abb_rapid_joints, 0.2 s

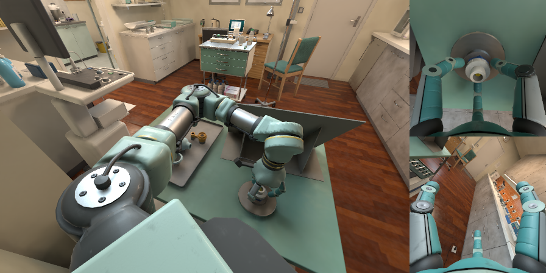R joints -2 126 -82 117 36 103 46, 295 -501 234, 90 43 -7, 42 -83 37, 142, tips 0 -82 147, 71 41 147, -71 41 147. L joints 83 39 -89 126 -132 111 111, 391 149 58, 0 0 -100, 48 88 0, 55, tips 0 35 147, 31 -18 146, -31 -18 147. Torso joints 305. Base. Head 50 42. Camera 78 62 546, 48 57 -67, 77 -64 0
T_ROB_R: MoveAbsJ [-2.2,126.4,-81.7,117.2,36.3,102.8,46.3], vmax, fine, tool0;
T_ROB_R: g_MoveTo 142.1;
T_ROB_R: Set_thumb [0.0,-81.8,146.7];
T_ROB_R: Set_index [70.7,40.8,146.7];
T_ROB_R: Set_middle [-70.7,40.8,146.7];
T_ROB_L: MoveAbsJ [83.3,39.4,-88.5,125.5,-131.7,110.5,111.4], vmax, fine, tool0;
T_ROB_L: g_MoveTo 55.3;
T_ROB_L: Set_thumb [0.0,35.4,146.8];
T_ROB_L: Set_index [31.4,-17.9,146.4];
T_ROB_L: Set_middle [-30.7,-17.8,146.7];
Set_torso [304.5];
Set_base [0.0,0.0,0.0];
Set_head [49.9,42.0];

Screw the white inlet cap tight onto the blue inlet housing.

T_ROB_L: MoveAbsJ [78.3,39.1,-82.4,125.4,-136.6,117.2,142.0], vmax, fine, tool0;
T_ROB_L: g_MoveTo 53.6;
T_ROB_L: Set_thumb [0.0,32.9,146.8];
T_ROB_L: Set_index [29.2,-16.9,146.4];
T_ROB_L: Set_middle [-28.1,-16.3,146.8];
